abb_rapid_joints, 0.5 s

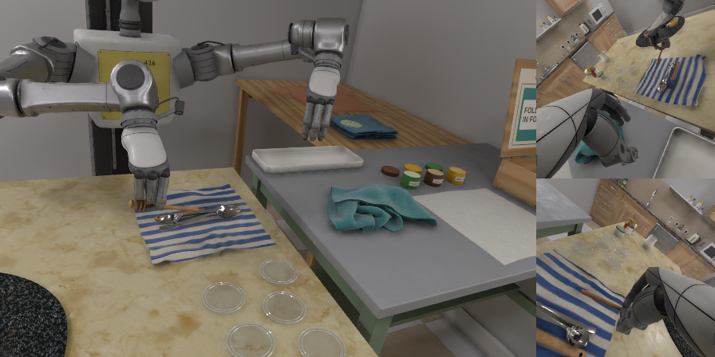R joints 81 44 -64 97 55 -84 72, 755 -108 839, 0 0 -100, 100 -7 0, 0, tips 18 43 122, 19 59 123, 7 48 68, -11 46 60. L joints 92 77 -70 102 101 -68 13, 671 290 940, -7 5 -100, -81 57 9, 48, tips 13 -19 134, 25 -82 135, 7 -83 135, -11 -83 132. Torso joints 465. Base. Camera 1417 -285 1245, -76 48 -44, 48 87 13
T_ROB_R: MoveAbsJ [80.6,44.2,-64.4,97.0,55.0,-84.2,72.2], vmax, fine, tool0;
T_ROB_R: g_MoveTo 0.0;
T_ROB_R: Set_thumb [18.4,43.2,122.3];
T_ROB_R: Set_index [19.3,58.7,123.3];
T_ROB_R: Set_middle [6.9,48.3,68.1];
T_ROB_R: Set_ring [-11.1,45.9,60.5];
T_ROB_L: MoveAbsJ [92.0,76.5,-69.6,101.9,101.3,-67.6,12.8], vmax, fine, tool0;
T_ROB_L: g_MoveTo 47.9;
T_ROB_L: Set_thumb [13.3,-18.6,134.2];
T_ROB_L: Set_index [24.7,-82.5,135.5];
T_ROB_L: Set_middle [6.5,-82.9,135.1];
T_ROB_L: Set_ring [-11.4,-83.5,131.5];
Set_torso [465.5];
Set_base [0.0,0.0,0.0];

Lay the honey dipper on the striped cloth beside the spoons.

T_ROB_R: MoveAbsJ [83.0,34.9,-66.4,101.0,52.8,-92.5,84.8], vmax, fine, tool0;
T_ROB_R: Set_thumb [18.4,52.1,118.3];
T_ROB_R: Set_index [20.4,52.1,120.1];
T_ROB_R: Set_middle [6.9,48.4,68.0];
T_ROB_R: Set_ring [-11.0,45.8,60.4];
T_ROB_L: g_MoveTo 48.0;
T_ROB_L: Set_thumb [13.6,-19.1,134.0];
T_ROB_L: Set_index [24.8,-82.9,135.4];
T_ROB_L: Set_middle [6.5,-82.9,135.5];
T_ROB_L: Set_ring [-11.3,-83.6,131.3];
